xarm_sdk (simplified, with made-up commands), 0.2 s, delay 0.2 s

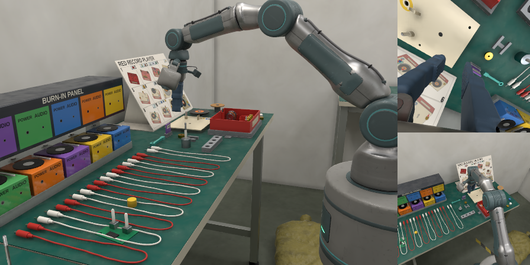R 698 -221 95, 7 0 -100, -21 98 -2, 39. Base. Camera 272 995 382, 26 -92 -29, -96 -27 -1
arm.set_servo_cartesian([697.6, -220.8, 94.9, -179.1, 3.8, -168.0])
arm.set_gripper_position(368)
base.move(0.0, 0.0, 0.0)

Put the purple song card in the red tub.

arm.set_servo_cartesian([708.7, -154.1, 82.3, -180.9, -0.1, -183.8])
